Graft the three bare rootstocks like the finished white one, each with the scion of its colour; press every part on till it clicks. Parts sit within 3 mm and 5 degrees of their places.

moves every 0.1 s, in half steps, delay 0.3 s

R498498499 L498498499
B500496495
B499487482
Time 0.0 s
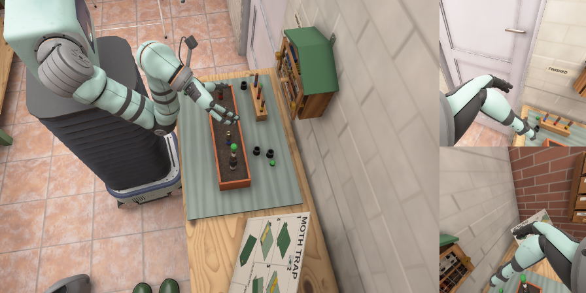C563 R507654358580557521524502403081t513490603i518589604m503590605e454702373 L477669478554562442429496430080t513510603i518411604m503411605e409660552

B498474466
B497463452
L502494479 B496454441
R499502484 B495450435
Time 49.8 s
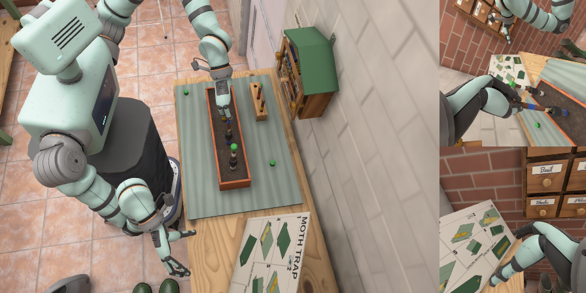C563 R481701275574566492487502401081t513490603i518589604m503590605e430743304 L506693375525597493499507600003t513468604i520455605m505451606e461621456

L496524500
L497520501
L497516501
L497508501
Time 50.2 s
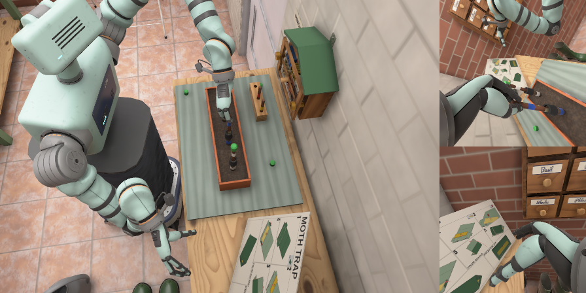C563 R481701275574566492487502401081t513490603i518589604m503590605e430743304 L506698375524597492505507600003t513468604i520455605m505451606e464625457

Lt499490496m500508496
Lt499489496i499505498
L499502502t499487495m500509495
Lt500490497i499504499m500507497
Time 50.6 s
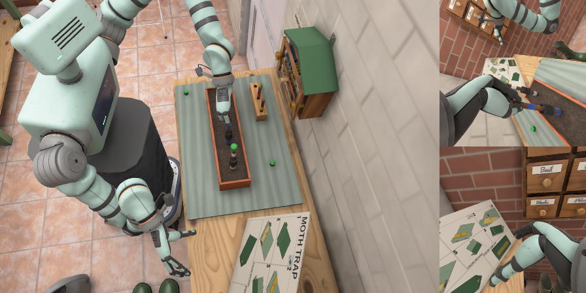C563 R481701275574566492487502401081t513490603i518589604m503590605e430743304 L506702375524597492505507600003t513468604i520455605m505451606e466626457

Lt500497499i499501500m500502499
Lt500501500i500499500m500499500
Lt500501500i500498500m500499500
Lt501502500i500497500m500498500
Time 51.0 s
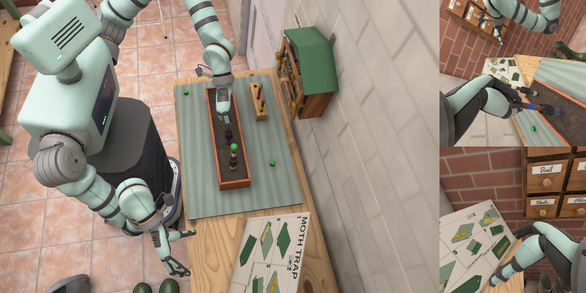C563 R481701275574566492487502401081t513490603i518589604m503590605e430743304 L506702375525597492505507600002t513469604i520455605m505452605e466626457

Lt501502500i500496500m500498500
Lt500505500i500492500m500495500
Lt500505500
Lm501498500
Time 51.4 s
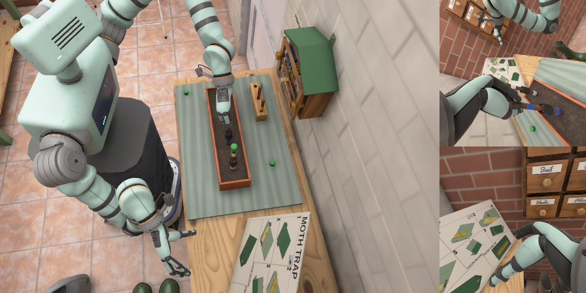C563 R481701275574566492487502401081t513490603i518589604m503590605e430743304 L506702375524597492505507600007t513471604i520454605m505449605e466626457

hold
L499494502499502502500
L499486502503502508500
L499478502506500516500
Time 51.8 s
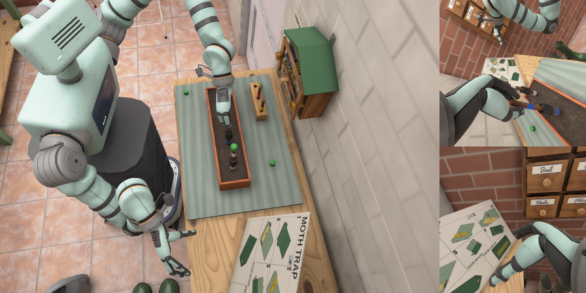C563 R481701275574566492487502401081t513490603i518589604m503590605e431743304 L506702375524597492505507600017t513476604i520446605m505445605e466626457

L502472501507498521500
L503470504508500524500
L502476514507500521500
L503486521506500519500
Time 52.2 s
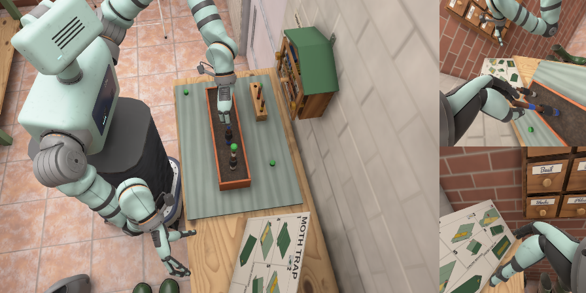C563 R481701275574566492487502401081t513490603i518589604m503590605e430743304 L506700375518598494505506600018t513476604i520446605m506446605e466627457

L501496516504500511500
L498504508
L498512504
L500514500
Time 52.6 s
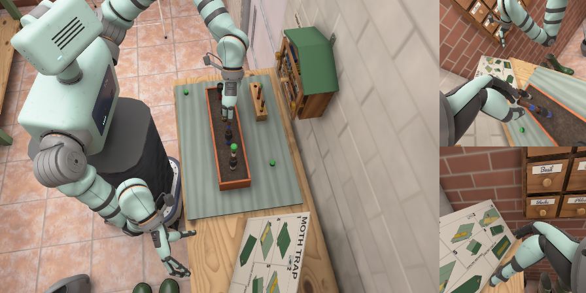C563 R481701275574566492487502401081t513490603i518589604m503590605e430743304 L507696378501600499504500600018t513476604i520446605m506446605e467628456

L500516500
L500518500m500497501
Lm500493503
L499512502m500491505
